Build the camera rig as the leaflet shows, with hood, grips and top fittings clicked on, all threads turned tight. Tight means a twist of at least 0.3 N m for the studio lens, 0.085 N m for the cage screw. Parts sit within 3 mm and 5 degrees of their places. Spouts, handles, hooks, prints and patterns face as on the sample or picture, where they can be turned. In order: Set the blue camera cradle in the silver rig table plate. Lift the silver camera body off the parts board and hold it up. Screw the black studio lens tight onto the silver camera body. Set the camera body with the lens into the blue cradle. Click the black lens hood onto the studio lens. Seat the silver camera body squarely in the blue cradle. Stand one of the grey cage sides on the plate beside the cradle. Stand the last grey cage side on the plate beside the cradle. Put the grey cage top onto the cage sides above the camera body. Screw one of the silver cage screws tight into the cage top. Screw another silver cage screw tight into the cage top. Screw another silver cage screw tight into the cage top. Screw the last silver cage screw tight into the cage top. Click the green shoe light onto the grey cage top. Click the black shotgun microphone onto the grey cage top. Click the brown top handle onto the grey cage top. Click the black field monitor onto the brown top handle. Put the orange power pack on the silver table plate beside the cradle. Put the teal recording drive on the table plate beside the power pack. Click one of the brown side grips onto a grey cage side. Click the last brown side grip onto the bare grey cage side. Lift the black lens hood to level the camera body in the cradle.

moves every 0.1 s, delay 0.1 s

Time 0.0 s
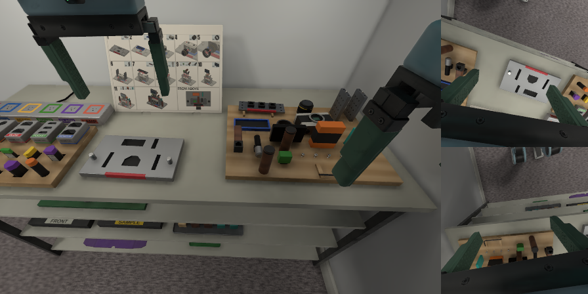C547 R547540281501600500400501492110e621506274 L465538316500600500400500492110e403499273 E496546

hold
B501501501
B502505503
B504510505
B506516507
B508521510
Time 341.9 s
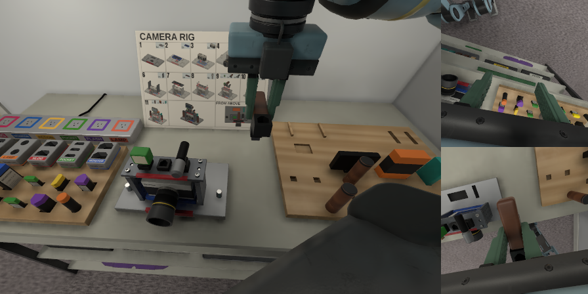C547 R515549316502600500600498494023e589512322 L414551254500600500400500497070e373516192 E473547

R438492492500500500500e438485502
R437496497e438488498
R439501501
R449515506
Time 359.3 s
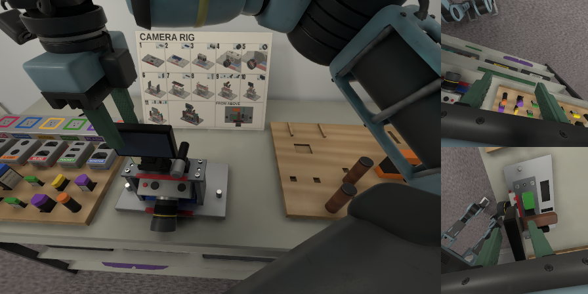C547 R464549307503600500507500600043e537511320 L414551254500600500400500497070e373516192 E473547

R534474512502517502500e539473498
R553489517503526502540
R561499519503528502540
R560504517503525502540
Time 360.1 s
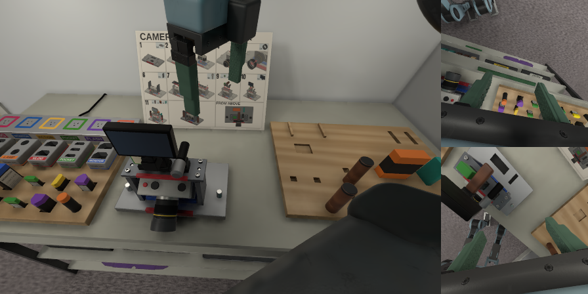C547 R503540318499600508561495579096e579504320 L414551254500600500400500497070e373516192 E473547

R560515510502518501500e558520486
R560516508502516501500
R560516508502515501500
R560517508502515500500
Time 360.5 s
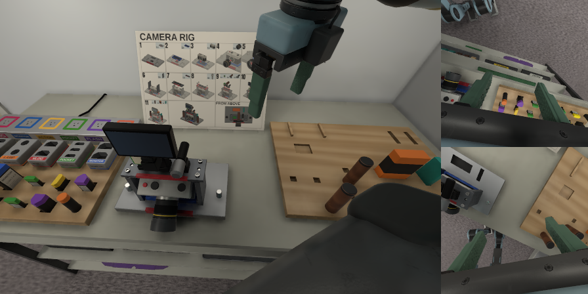C547 R529546322498599511580495560096e605513315 L414551254500600500400500497070e373516192 E473547

R559518507502514500500
R560519507502514501500
R560519506502514501500
R560519506502514500500
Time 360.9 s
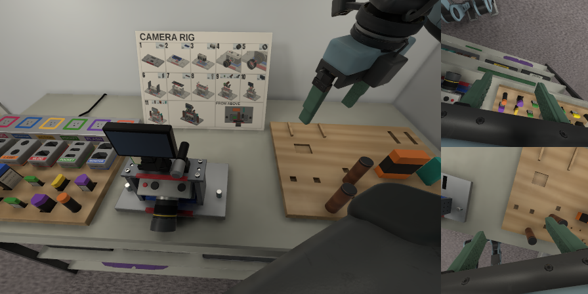C547 R555554325499599514591495541096e626528302 L414551254500600500400500497070e373516192 E473547

R559519505502512500500
R559520505501512500500e527530452 Le500500500
R559521505501512501500e524522449
R559521504502511500500e520514446
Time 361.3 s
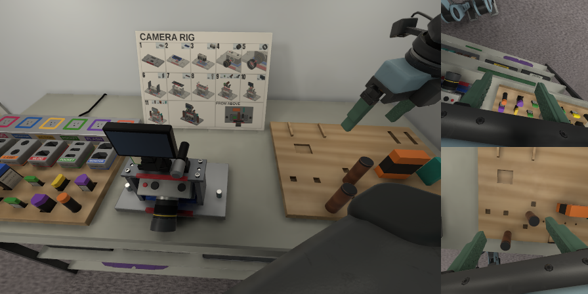C547 R580563327500599516597496523096e640543283 L414551254500600500400500497070e373516192 E473547

R559520504502511500500e516504446 Le500499499
R557519504502511500500e511496449
R556518505502511500500
R549518504502509500500
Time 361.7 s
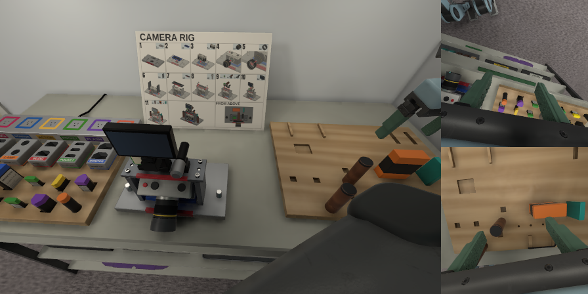C547 R605572329502598518600497507096e647545261 L414551254500600500400500497070e373516192 E473547

R538520503501507500500
R526520502501505500500
R514519502501503500500
R504515501
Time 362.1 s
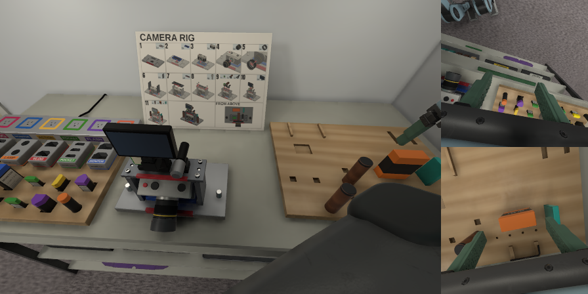C547 R623581330503598519600497496096e648546250 L414552254500600500400500497070e373516192 E473547

R500508500
hold
R500500500
hold
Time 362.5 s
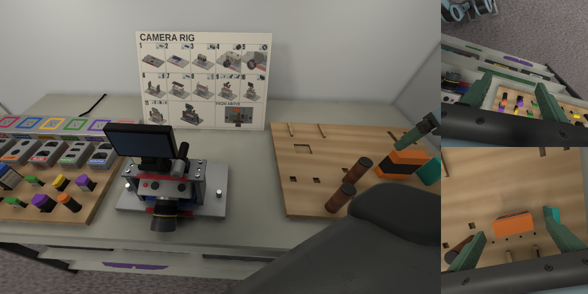C547 R624585330504598520600497495096e648546248 L414552254500600500400500497070e373516192 E473547

R500503500
R499511500500500501500e500505498
R499518500e500507497
R498522501500500501500
R498521500500500501500
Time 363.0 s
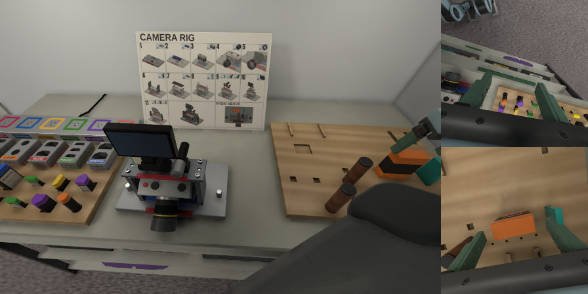C547 R624589330503598520600498495096e648547248 L414552254500600500400500497070e373516192 E473547

R499516500
R499511500500500501500
hold
hold
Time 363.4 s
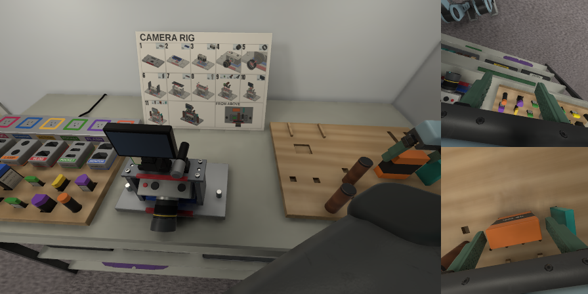C547 R623596330501598520600500495096e648547247 L414552254500600500400500497070e373516192 E473547

R500500500501500500460
R500500500501500500460
R500500500500500500460
R500500500500500500460
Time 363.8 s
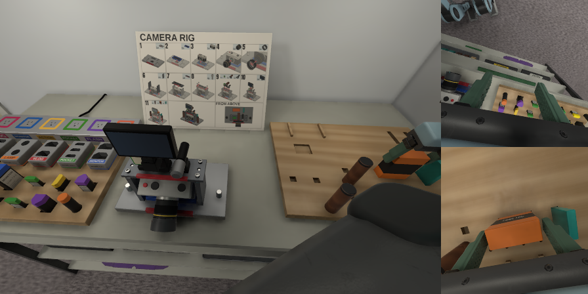C547 R623597330501598520600500495079e648547246 L414552254500600500400500497070e373516192 E473547

R500500500500500500490
R500500500500500500490
R500500500500500500490
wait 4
R500488500
R500474500e500500503
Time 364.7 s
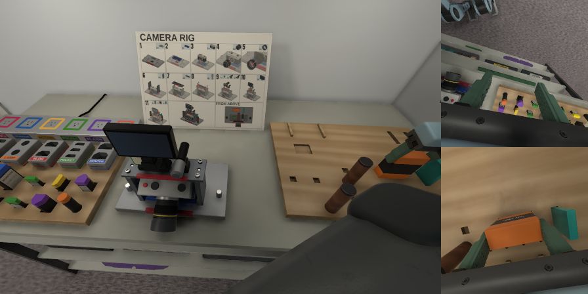C547 R623597330501598520600500495074e648547246 L414552254500600500400500497070e373516192 E473547

R499459500500499500500e500499508 Le501499500
R497449500500498500500e500497513 Le501499500
R490443503500493500500e499494522
R483444508500487500500e499483527 Le500499499
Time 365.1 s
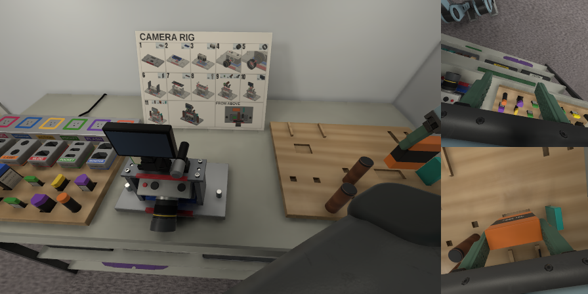C547 R622581330501598520600500496074e648546249 L414551254500600500400500497070e373516192 E473547

R472455513500479500500e497476531 Le499503501
R464471517500473499500
R460486519500469500500
R458495519499468500500
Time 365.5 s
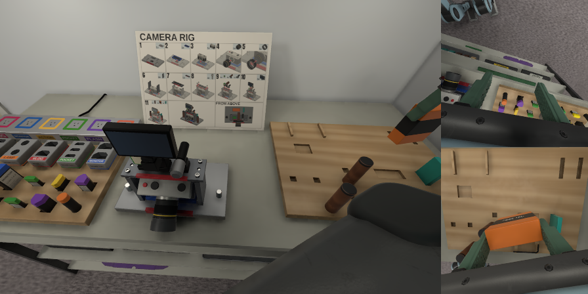C547 R612562335496598519597500525074e647539262 L414551254500600500400500497070e373516192 E473547

R458499517500468500500
R456500515500468500500
R454500512500468500500
R451499510500468500500
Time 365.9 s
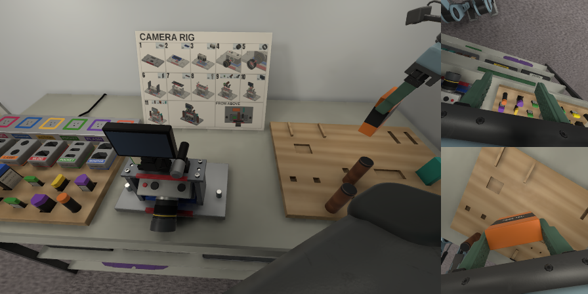C547 R593561343487598514574500567074e642538278 L414551254500600500400500497070e373516192 E473547

R450499509500469500500
R449499508500469500500
R448499506500468501500e473498538
R448499504500468501500e471497537
